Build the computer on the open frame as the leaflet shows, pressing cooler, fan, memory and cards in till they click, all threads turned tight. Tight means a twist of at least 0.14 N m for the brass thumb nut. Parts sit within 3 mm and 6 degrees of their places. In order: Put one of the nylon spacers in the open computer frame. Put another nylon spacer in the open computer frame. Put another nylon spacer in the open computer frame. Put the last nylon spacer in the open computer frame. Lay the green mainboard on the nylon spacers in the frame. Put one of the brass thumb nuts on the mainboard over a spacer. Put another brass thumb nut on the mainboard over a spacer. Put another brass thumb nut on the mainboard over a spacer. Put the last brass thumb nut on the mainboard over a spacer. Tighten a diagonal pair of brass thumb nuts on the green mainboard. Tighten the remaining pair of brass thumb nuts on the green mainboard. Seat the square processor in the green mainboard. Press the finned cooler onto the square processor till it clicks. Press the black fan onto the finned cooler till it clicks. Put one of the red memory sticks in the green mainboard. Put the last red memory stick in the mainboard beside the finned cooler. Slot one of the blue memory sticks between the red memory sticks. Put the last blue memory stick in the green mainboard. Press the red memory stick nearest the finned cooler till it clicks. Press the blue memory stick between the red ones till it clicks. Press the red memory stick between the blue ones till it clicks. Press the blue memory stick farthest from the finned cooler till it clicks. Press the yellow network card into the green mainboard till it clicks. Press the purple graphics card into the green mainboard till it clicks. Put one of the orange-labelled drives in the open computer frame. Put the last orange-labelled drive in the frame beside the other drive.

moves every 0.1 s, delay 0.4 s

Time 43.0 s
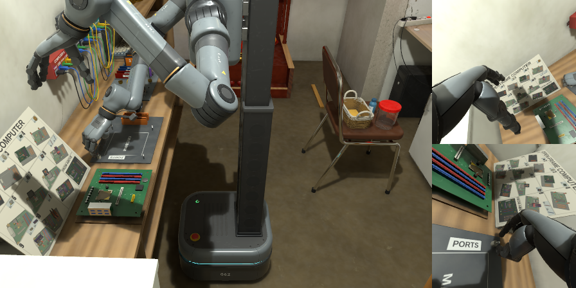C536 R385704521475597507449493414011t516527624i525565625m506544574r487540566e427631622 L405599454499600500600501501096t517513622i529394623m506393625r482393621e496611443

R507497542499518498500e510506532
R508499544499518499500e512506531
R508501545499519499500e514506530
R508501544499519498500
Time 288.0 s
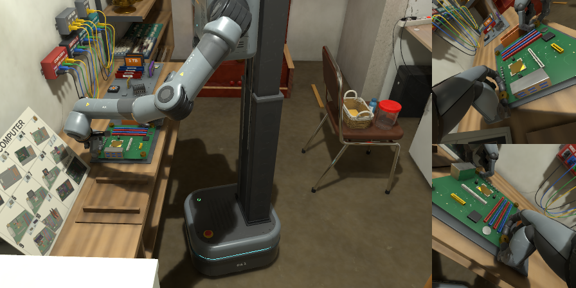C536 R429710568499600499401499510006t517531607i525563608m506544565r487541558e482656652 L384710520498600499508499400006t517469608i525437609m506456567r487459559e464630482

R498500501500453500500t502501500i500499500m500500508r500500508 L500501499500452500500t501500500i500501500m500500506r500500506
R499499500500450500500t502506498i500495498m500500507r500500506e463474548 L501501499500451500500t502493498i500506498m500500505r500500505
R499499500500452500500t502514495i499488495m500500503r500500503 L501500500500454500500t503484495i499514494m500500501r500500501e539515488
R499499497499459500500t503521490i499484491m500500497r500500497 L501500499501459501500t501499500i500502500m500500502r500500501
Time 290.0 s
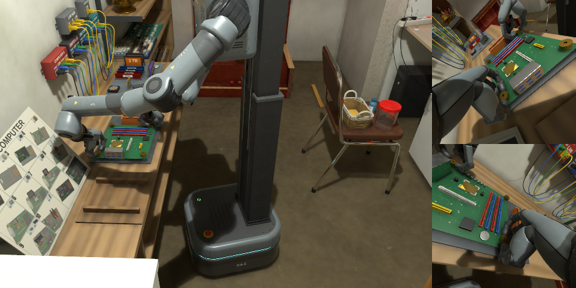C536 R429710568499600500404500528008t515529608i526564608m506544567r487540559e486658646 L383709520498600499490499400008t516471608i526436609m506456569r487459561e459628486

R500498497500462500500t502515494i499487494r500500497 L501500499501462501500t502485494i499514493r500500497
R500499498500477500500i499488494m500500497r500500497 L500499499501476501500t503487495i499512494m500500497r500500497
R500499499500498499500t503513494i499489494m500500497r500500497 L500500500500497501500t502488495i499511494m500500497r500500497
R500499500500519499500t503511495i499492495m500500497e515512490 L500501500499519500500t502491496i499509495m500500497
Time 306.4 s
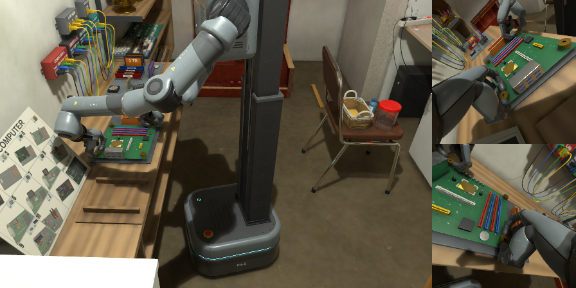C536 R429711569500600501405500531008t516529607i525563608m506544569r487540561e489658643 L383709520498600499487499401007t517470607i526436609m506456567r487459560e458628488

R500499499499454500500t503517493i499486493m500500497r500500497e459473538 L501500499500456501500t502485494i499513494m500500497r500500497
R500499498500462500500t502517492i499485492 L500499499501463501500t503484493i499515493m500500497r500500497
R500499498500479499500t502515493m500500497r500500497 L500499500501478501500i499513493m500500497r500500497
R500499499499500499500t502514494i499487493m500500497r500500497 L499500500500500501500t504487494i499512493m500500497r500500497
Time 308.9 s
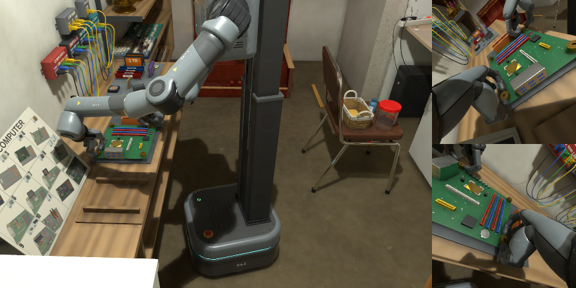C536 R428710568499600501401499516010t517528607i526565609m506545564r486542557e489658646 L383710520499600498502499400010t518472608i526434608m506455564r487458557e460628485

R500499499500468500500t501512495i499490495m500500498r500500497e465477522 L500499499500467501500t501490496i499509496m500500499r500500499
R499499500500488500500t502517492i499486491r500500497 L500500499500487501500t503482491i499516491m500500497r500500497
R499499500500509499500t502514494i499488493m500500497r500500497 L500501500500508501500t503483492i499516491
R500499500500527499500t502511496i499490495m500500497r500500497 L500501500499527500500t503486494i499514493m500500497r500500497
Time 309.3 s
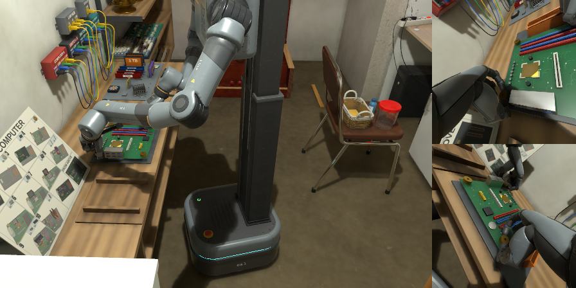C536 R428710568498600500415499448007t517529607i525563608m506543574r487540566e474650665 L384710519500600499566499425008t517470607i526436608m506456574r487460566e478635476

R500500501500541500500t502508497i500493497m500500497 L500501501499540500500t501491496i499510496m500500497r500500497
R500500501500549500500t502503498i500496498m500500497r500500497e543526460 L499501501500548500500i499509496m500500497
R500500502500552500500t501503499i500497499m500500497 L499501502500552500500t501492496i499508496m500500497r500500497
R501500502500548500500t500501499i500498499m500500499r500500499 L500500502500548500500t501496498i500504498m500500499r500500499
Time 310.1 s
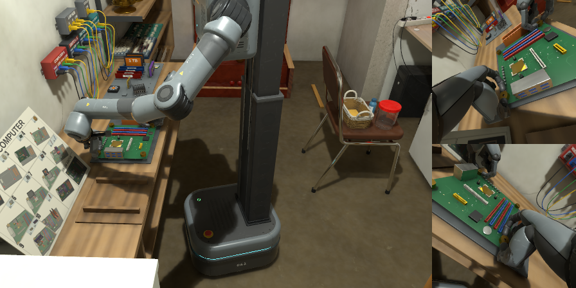C536 R429710568500600500400500508006t517531607i525563609m506544567r487540559e485656653 L383710520498600499511499401005t517468607i525437608m506456568r487460560e466630480

R499500499500458500500t501498500i500501500m500500503r500500502 L500502498499458500500t500502501i500499501m500500503r500500503
R499500499500449500500t501503499i500498499m500500505r500500505e466481553 L501501498499450500500t500498500i500502500m500500505r500500505
R499499499500448500500t502510497i499491497m500500502r500500503 L502500499500449500500t501491497i499508497m500500502r500500503e548522484
R500499499499454499500t503517493i499485493m500500498r500501499 L501500500501454501500t502484494i499514493m500500497r500499498
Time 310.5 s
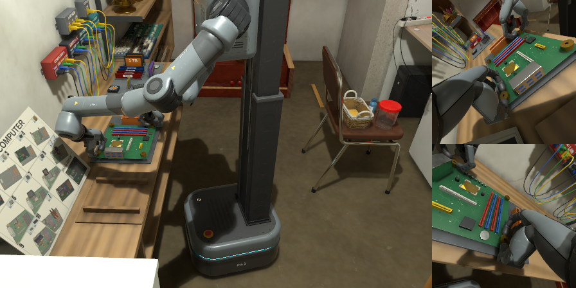C536 R429710568500600500403499525008t516529607i526564609m506544569r487540561e490658643 L383709520499600500494500400008t517470607i526436608m506456570r487460561e458627486

R500499498499461499500t503521490i499483490r500500497 L500500499501461501500t502484493i499514492m500500497r500500497
R500499498500476500500t503518492i499484491m500500497r500500497 L499499499501476502500t503486494i499512493m500500497r500500497
R500499499500497500500t503517492i499485492m500500497r500500497 L499499499500497501500t503488495i499512494m500500497r500500497
R501499499500519500500t503514493i499487493m500500497e518512489 L498500500500518500500t503489495i499510494
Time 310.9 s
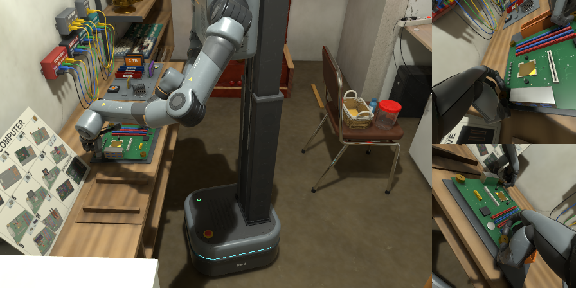C536 R428710568498600501411499455006t517531607i525563608m506544573r487540565e476651663 L384710519500600498560498420005t517468607i525437608m506456573r487460565e475633476

R501500499499536500500t503512494i499489494m500500497r500500497 L498500500500536500500t502492496i499509495m500500497r500500497e470481497
R501500500499547500500t503509496i499491496m500500497r500501497 L498500501500546500500t502495498i499506497m500500497r500499497
R501500500500553499500t503507497i499493497m500500497e543525451 L498499502500552500500t502496499i500504498m500500497
R501500500500552499500t502504498i500496498m500500499r500500499 L498498502501552500500t501497499i500503499m500500499r500500499
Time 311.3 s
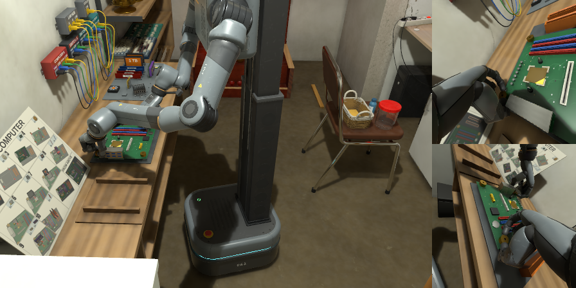C536 R428710568499600500423499437005t516531607i525563609m506544568r487541561e467645670 L384710519500600499576499435005t516467607i525437609m506456569r487459561e484639477

R501500500501543500500t500501499i500499499m500500501r500499501 L499498502501544500500t500499500i500501500m500500501r500501501
R501500500501530500500t499500500i500501500m500500502r500499502 L499498502501530500500t499500500i500499500m500500502r500501502
R501500500501508500500t500499500i500502500 L500499501500507500500t499501500
R500500500500487501500t500498500i500502500e491498516 L500499501500486500500t499502499i500498499
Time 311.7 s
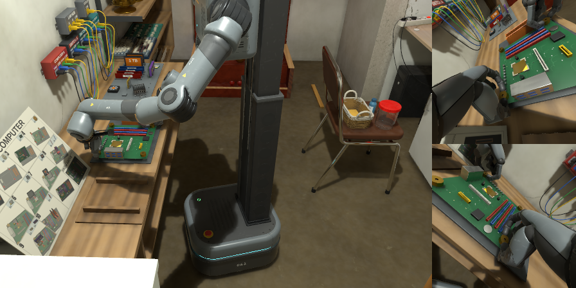C536 R428710568500600500400500499006t516531607i525563609m506544565r487542557e483655656 L384710519499600498519498402005t517468607i525437608m506456565r487458558e469631479

R499500501500466501500t500497500i500503500 L500500499500466500500i500498500
R498499501500453500500t502501500i500499500m500500508r500499507 L501501498500453500500t501500500i500501500m500500508r500500507
R499499500500449500500t503508498i499493498m500500507r500500506e462478551 L502501499500449500500t502493499i500507498m500500506r500500506e547517478
R499499499500450500500t504517493i499485493m500500503r500500502 L502500500501451500500t501499501i500502500m500500506r500500506e545522491
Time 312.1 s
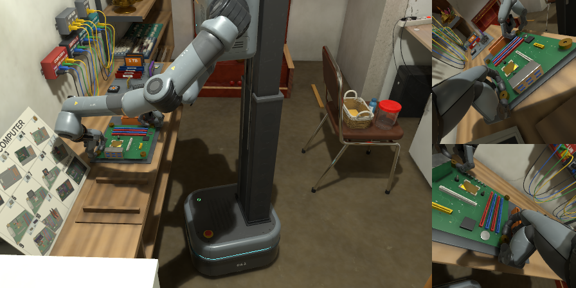C536 R429710568500600500404500527008t515530607i526565609m506544566r487541559e491658642 L383710520498600499491499400008t517470607i526435609m506456567r487459559e458628487

R500499497500457499500t504523488i498481488m500500497r500500497 L501500499501458501500t501496499i500504498m500500501r500500501
R499499498500469499500t504520490i499482490r500500497 L500500499501468501500t502488494i499511494m500500498r500500498
R500499499499490500500t505518491i499484491m500500497r500500497 L499500499500489501500t503482491i499516491
R500499500499510500500t505515493i499486493m500500497r500500497 L500500500500510500500t502486493i499513493m500500497r500500497
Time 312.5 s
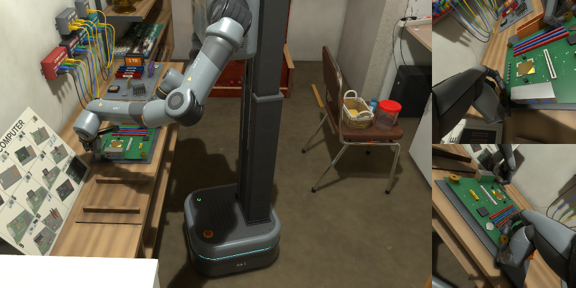C536 R428710568498600500407499462006t517531607i525563608m506543573r487540565e479652661 L384710519500600498554498416006t517469607i525437608m506456573r487460565e474633477

R500500500500530500500t505512494i499489494m500500497e530519480 L500501500499529500500t503486494i499512494m500500497r500500497
R500500500500544500500t504507496i499493496m500500497r500501497 L499501500499543500500t502489495i499511495m500500497r500500497
R501500500500552500500t504504498i500496498m500500497 L499501501500551500500t502491496i499509496m500500497r500500497
R501500500500554500500t503503499i500497499e539522446 L499500502501553500500t502493497i500507497
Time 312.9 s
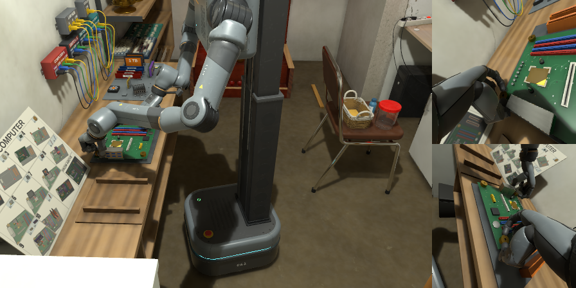C536 R428710568498600500425499434004t515532607i525563608m506543569r487540561e467645670 L384710519499600499578500437005t517468607i525437608m506456572r487460564e485640478

R501500500500547500500t501501500i500499500m500500501r500500501 L499500502501547500500t501497499i500503499m500501500r500499500
R501500500500537500500t499500500i500499500r500499501 L500499502500537499500t500501500i500499500m500500502r500500502
R501500500501517500500t499500500i500501500r500499501 L500499501500516499500
R500500501501496500500t500499500i500502500 L500499501500495500500t499502500i500498500
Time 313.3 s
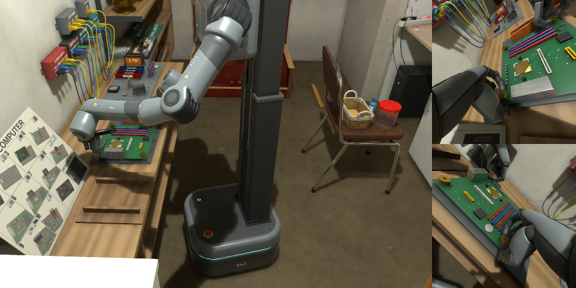C536 R428710568499600500400499492005t516532607i525563609m506544565r487541558e483654658 L384710520498600498526499404005t517468607i525437608m506456568r487459560e471632478

R499500501501473500500t500498500i500503500e484494532 L500500500500473500500t499502500i500498500
R499500500500456500500t500502500i500499500 L501501498500456500500t501500501i500501501m500500505r500500505
R499500500500450500500i500497500e465481552 L501501498500450500500t502496499i500503499
R499499500500450500500 L502501500500450500500t502489496i499509496m500500501r500500501e547523487
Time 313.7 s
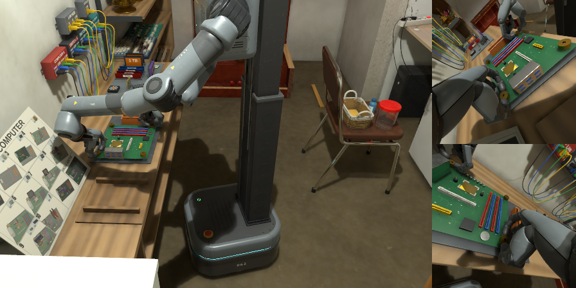C536 R429710568499600500405499531006t515530607i525564609m506544566r487540559e491658642 L383709520499600499488499401007t517470607i526436608m506456569r487459562e458628487

R499499498499455499500t503501499i500499499m500500508r500500508 L501500500501455501500t502483492i499515492m500500497r500500497
R499500498500463499500t503504498i500496498m500500507r500500506 L500500499501463501500e533524508
R499499499t503507497i500494497m500501501r500501501 Lt504485493m500500497r500500497
R500499500499502500500i499494497m500500497r500500497 L499500499500502501500t504486494i499512494m500500497r500500497
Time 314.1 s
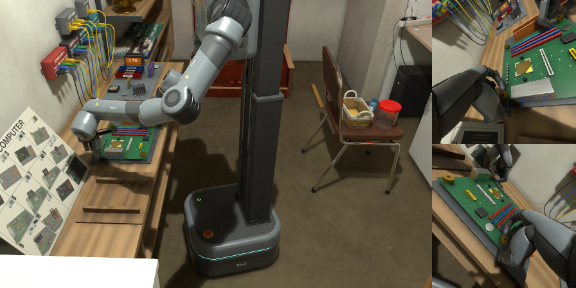C536 R428710569498600501405499469006t515531608i525563609m506544566r487540559e481653659 L384710519499600498548498412007t517469607i526436608m506456574r487460566e472632477

R500500500499523500500t501506498i500496498r500500497 L498500499500522500500t504489495i499510495m500500497
R500500500500539500500t500502499i500498499m500500497r500500497e538523472 L498501500500538499500t504491496i499508496m500500497r500500497
R500500501500548500500t501501499i500499500m500500497r500501498 L498501500500548500500t504494497i500506497m500500497
R500500501500552500500m500501498e540523450 L498500502500553500500t503495498i500505498m500500497r500499498
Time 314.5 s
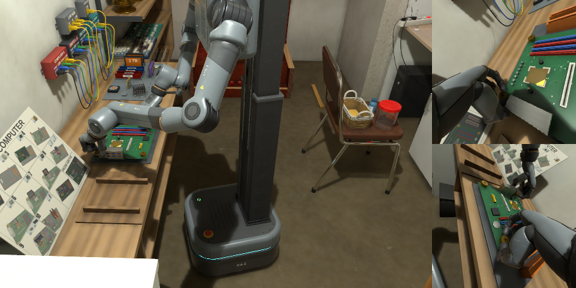C536 R428710568499600500426499433006t517531607i525563608m506544571r487541563e467645670 L384710519499600499579500439005t515468607i525437608m506456570r487460562e485641478

R501500501500551500500t501503499i500498499 L499499502500551500500t502496498i500504498r500499498
R501500500501542500500 L499499503501542499500m500499498
R501500500501529500500 L500499502501529499500r500499499
Lt500494498i499505498r500498499
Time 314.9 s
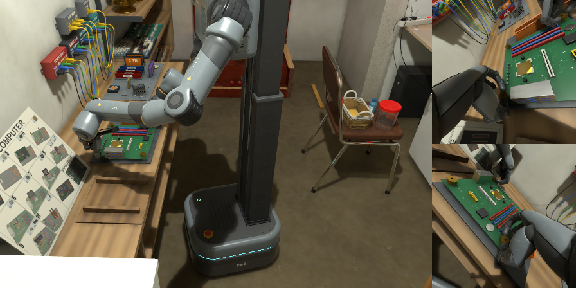C536 R428710568499600500401499484006t516530607i525563608m506544567r487541560e481653660 L384710519498600498534499406006t517468607i525436608m506456566r487460558e473633477

R501500501501504500500 L500499501500504500500
Rt501502500i500498500 Lt500497499i500503499
Rm500500501r500500501 L500499501r500500501
R500500501500499500500t500501500i500499500 Lt500499499i500501499
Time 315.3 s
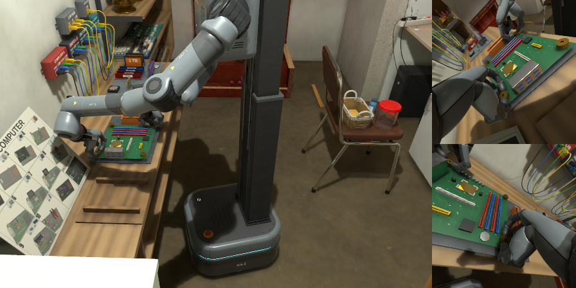C536 R429710568500600500407500536006t516531607i525563608m506544567r487541559e492658641 L384710520499600499482499402007t518469607i525436608m506455563r487458557e458628488

R500500501500498500500t500500499m500500499r500500499 L500500501500498500500t500499500i500501500r500501500
R500500501500495501500t500499500i500501500m500500499r500500499e495499508 L499500502500495500500t500501500i500499500r500500499
R500500501500490501500t500498500i500502500 L499500501500490500500t500501500i500498500
R499500501500479500500t500498500i500503500 L500500500500479500500t500502500i500497500
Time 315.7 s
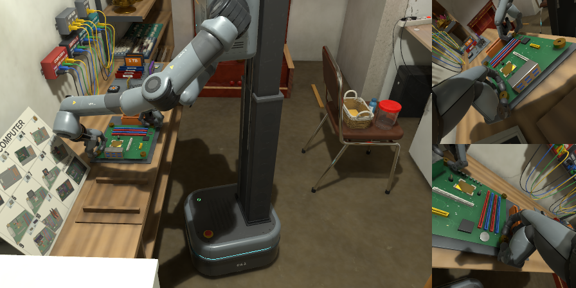C536 R429710568500600501407500537006t516531608i525563609m506544567r487541560e493658639 L384709520498600499481499402007t518469607i525436609m506455563r486457557e457628489

R498500500500463499500t500497500i500503500 L501501499500462500500t500502500i500497500
R499500499500452500500t501502499i500498499m500499508r500499507e468484552 L502501498500452500500t500499500i500501500m500501511r500503511
R500499499499449500500t502509498i499491497m500499506r500499506 L502501498500449500500t500492498i499508497m500501510r500503509e547518481
R499499499499452499500t503517493i499484492m500500502r500500502 L501500500501453500500t502483493i499516492m500500505r500501505e545525496
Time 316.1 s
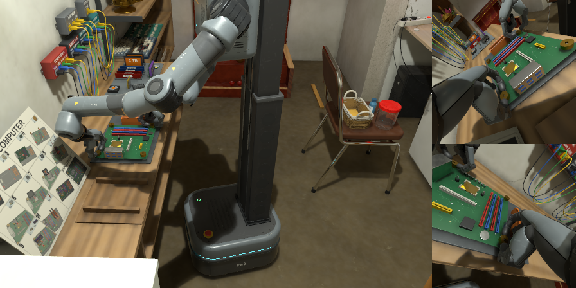C536 R429710569499600501403499526009t516529607i526565609m506544567r487541559e491658643 L383709520498600499493499400009t518471607i526435609m506455563r486457556e459628487

R499498498499459499500t504523489i499480488m500500497r500500497 L500500500501460501500t500501500i500501500m500500503r500500503
R499499499500472500500t503520490i498482489r500500497 L500499499500472501500t502493497i499507497m500500501r500500501
R500499499500494500500t503518491i499483490m500500497r500500497 L499499499500493501500t504486494i499513493m500500498r500500498
R500500499500515500500t503515492i499485491m500500497r500500497 L499501500500514501500m500500497
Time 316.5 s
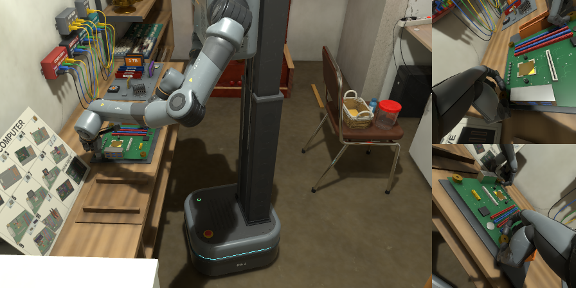C536 R428710568499600501409499459005t517531607i525563608m506543572r487540565e479652662 L384710519500600498557499418006t517469607i525437608m506456572r487460564e475634477

R500500499500534500500t502511495i499488494m500500497e534520476 L499501500499534500500t502490496i499509496m500500497r500500497
R500500500499547500500t502508496i499492495m500500497r500501497 L499501501499547500500m500500497r500500497e459478503
R500500500499553500500t502506497i499494496m500500497 L498501501500553500500m500500497
R501500501500553500500t502504498i500496498m500500499r500500499e537521445 L499500502501552500500t502493497i500506497
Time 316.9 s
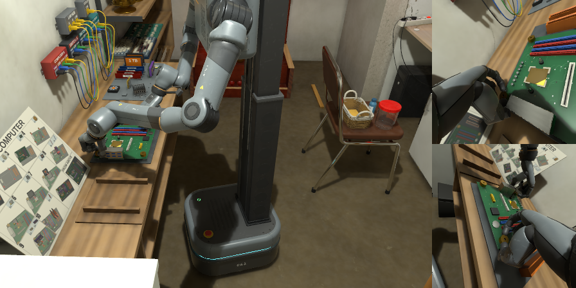C536 R428710568499600500423499436005t516532607i525563609m506543568r487540561e468645670 L384710519499600499577500436006t517469607i525437608m506456572r487460564e485641478

R501500501501545500500t500501500i500499500m500500501r500499501 L499500502501544500500t501498499i500502499m500500501r500500501
R501500501501531500500t500499500i500501500m500500502 L499500502500531499500t500501500i500499500m500500502r500500502
R500500501500510500500t500499500 L499499502500510499500t499501500i500498500m500500502
R500500500500488500500t500498500i500502500r500500501 L499499501500489500500t499502500i500498500
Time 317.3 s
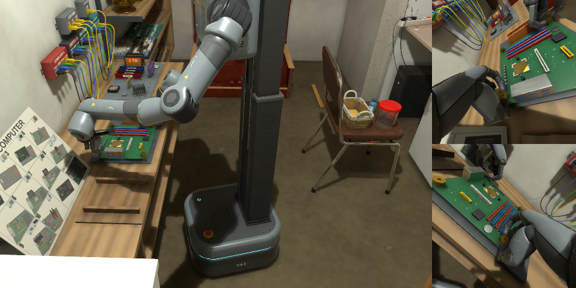C536 R429710568499600500400499498005t516532607i525563609m506543565r487541557e485654656 L384710520498600499520499402006t517469607i525437608m506456568r487460560e470633480

R499500500500467500500t500498500i500503500e481492537 L501501499500467500500t499503501i500497500
R499500500500453500500t502500500i500499500m500500508r500500508 L501501498500453500500t501500501i500502501m500500505r500500505
R499499500500450500500t502505499i500495499m500500507r500500507e464481551 L502501498500451500500t502495499i500504499m500500504r500500504
R499499499500452500500t502512496i499489496m500501503r500501503 L502501499500452500500m500500502r500500501
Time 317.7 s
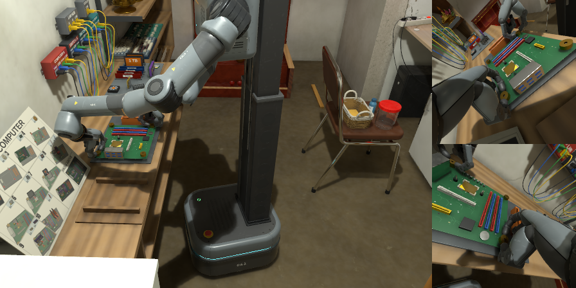C536 R429710568500600500404500529007t516530607i526564609m506543566r487540558e492658642 L383709520499600499490499401008t517471607i526436608m506456570r487460562e458629488

R499499497499459500500t503518492i499484492m500500497r500500497e460477533 L501500500500459501500t501500500i500501500m500500502r500500501
R499499498500466500500t503516493r500500497 L501500500501467501500t501494498i500507498m500500499r500500499
R500499499500485500500t503514494i499488493m500500497r500500497 L500500499501485501500t502488495i499512494m500500497r500500497
R500500499499507500500t502513494i499489493m500500497r500500497 L500501499500506500500t502486494i499513493r500500497
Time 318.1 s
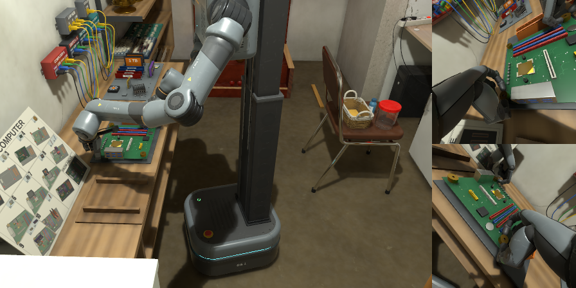C536 R428710569499600501407499464007t517530607i525563609m506543573r487540565e481653660 L384710519500600498552499415007t517470607i525437608m506456574r487460566e474634477

R501500499499527499500t502510496i500491495m500500497 L499502499499526500500t502488495i499512494m500500497r500500497
R501500500500541499500t502507497i500493496m500500497r500501497e540524468 L499502499499541500500t502490496i499510495m500500497r500500497e466480500
R501500500500550500500t502505498i499495497m500500497 L499501499499549500500t502492497i499508496m500500497
R501500500500554500500t502503499i500496498r500501498e540522447 L498501500500553500500t502494498i500506498m500500497r500500497
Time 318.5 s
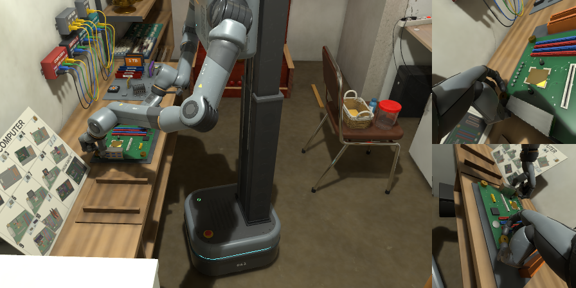C536 R428710568498600500425499433005t517531607i525563609m506544569r487540561e468645670 L384710520499600499579500438006t517470607i525438608m506456572r487460564e485639477

R501500500500549500500t502502499i500497498m500501499r500501499 L498500501501549500500t502495498i500505498m500500497
R501500500501540500500i500498498m500501500r500501500 L499500501501540500500t501496499i500504499m500500497r500499498
R500500500501526500500t501502499m500501501r500500501 L499500501500525500500t500497499i500503499
R500500500501512500500t501503499i500497499m500500502 L499500501500511500500t500498499i500502499m500499499r500498499
